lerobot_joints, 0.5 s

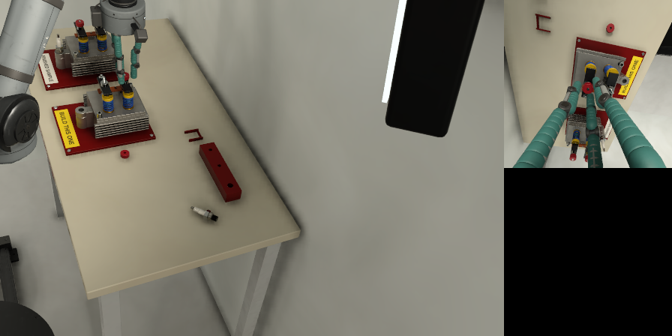R joints 11 -54 34 85 -20 73 -120, 512 253 1002, 0 0 -100, -60 -80 0, 29. Torso joints 781. Base. Camera 224 -830 1808, 40 59 -70, 89 -42 15
{"j1.pos": 10.8, "j2.pos": -54.3, "j3.pos": 33.8, "j4.pos": 84.5, "j5.pos": -20.2, "j6.pos": 72.6, "j7.pos": -119.7, "grip.pos": 23, "t1.pos": 781.0, "forward.pos": 0.0, "left.pos": 0.0, "turn_left.pos": 0.0}

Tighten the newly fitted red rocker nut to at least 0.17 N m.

{"j1.pos": 10.8, "j2.pos": -54.3, "j3.pos": 33.9, "j4.pos": 84.4, "j5.pos": -20.1, "j6.pos": 72.7, "j7.pos": -131.0, "grip.pos": 13, "t1.pos": 781.0, "forward.pos": 0.0, "left.pos": -0.1, "turn_left.pos": 0.0}
